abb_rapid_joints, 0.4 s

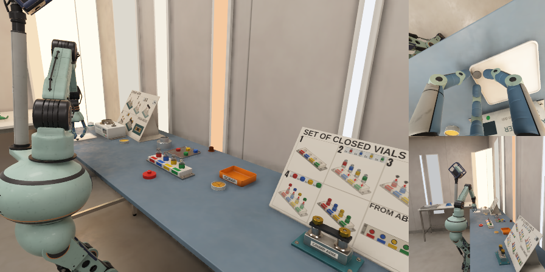R joints -60 41 92 -9 44 37, 256 480 35, 0 0 -100, 87 48 -1, 29, tips 0 -23 147, 19 11 147, -19 11 147. Torso joints 286. Base. Camera -399 -1100 491, 72 63 -28, 66 -75 2
MoveAbsJ [-60.1,41.3,91.6,-8.8,44.1,37.3], vmax, fine, tool0;
g_MoveTo 28.6;
Set_thumb [0.0,-22.5,146.8];
Set_index [19.4,10.9,146.8];
Set_middle [-19.3,10.9,146.9];
Set_torso [286.1];
Set_base [0.0,0.0,0.0];

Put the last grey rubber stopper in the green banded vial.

MoveAbsJ [-60.0,42.6,91.7,-9.0,42.7,37.5], vmax, fine, tool0;
Set_thumb [0.0,-22.6,146.8];
Set_index [19.4,11.0,147.2];
Set_middle [-19.8,10.7,146.9];
Set_base [0.0,-0.1,0.0];
